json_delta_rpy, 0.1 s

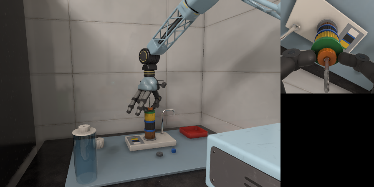R 843 28 199, 0 0 -100, -42 91 0, 36, tips 0 -31 158, 30 119 162, 0 28 160, -30 120 161. Camera -33 414 415, 93 -35 -13, -36 -93 -1

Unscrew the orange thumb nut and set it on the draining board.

{"arm": {"position": {"x": 0.6, "y": -0.3, "z": 0.6}, "rotation": {"roll": -0.2, "pitch": 0.1, "yaw": -10.1}}}
